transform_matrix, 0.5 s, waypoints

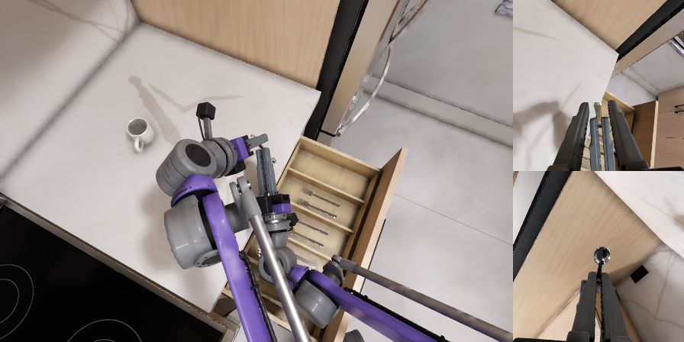R 637 57 353, 96 -19 19, 26 80 -53, 5. L 660 66 380, 41 -59 -70, -25 -81 53, 26. Camera 368 153 949, 36 -11 -93, -31 -95 -1
right matrix: 0.049 0.260 0.964 0.637 -0.563 0.804 -0.188 0.057 -0.825 -0.534 0.185 0.353; gripper: 0.005
left matrix: 0.875 -0.255 0.411 0.660 0.040 -0.809 -0.586 0.066 0.482 0.530 -0.698 0.380; gripper: 0.026

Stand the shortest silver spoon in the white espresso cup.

right matrix: 0.049 0.260 0.964 0.637 -0.564 0.804 -0.188 0.057 -0.824 -0.535 0.186 0.353
left matrix: 0.876 -0.259 0.407 0.660 0.037 -0.805 -0.592 0.066 0.481 0.534 -0.696 0.380; gripper: 0.016
